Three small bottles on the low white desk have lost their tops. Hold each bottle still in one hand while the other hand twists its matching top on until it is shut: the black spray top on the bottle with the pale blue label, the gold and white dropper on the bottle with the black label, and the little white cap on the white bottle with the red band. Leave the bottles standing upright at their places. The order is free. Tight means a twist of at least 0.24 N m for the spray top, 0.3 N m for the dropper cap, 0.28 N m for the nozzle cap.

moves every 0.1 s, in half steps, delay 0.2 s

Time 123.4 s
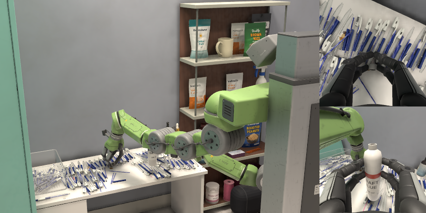C516 R490673691424509564565499576034t518476646i518526646m482525646r482476646e608688626 L437706712475594524569500573000t518508647i518495647m482483647r482518646e502650638

hold
Rt501533485i499452472m499452470r499545474
hold
hold
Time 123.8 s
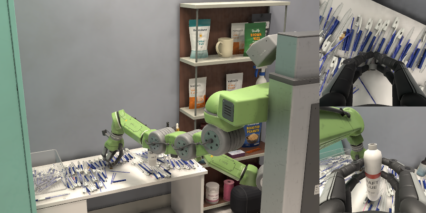C516 R490673691424509564565499576034t518476646i518526646m482525646r482476646e608688626 L437706712475594524569500573000t518508647i518495647m482484646r482518646e502650638

hold
Li500505498
hold
hold
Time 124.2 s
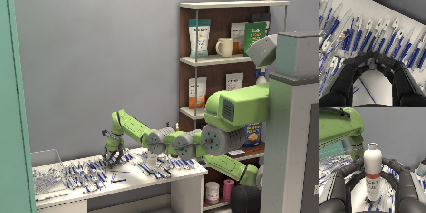C516 R490673691424509564565499576034t519476646i518526646m482525646r482476646e608688626 L437706712475594524569500573000t518508647i518495647m482484646r482518646e502650638

Lt500497498
hold
hold
Li500504498
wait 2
Lt500498499
Li500504498
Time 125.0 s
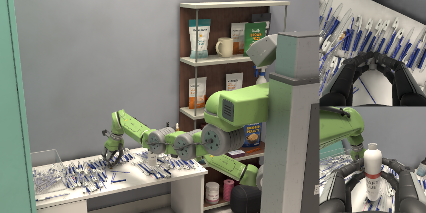C516 R490673691424509564565499576034t519476646i518526646m482525646r482476646e608688626 L437706712475594524569500573000t518508646i518495647m482484646r482518646e502650638

hold
hold
hold
hold
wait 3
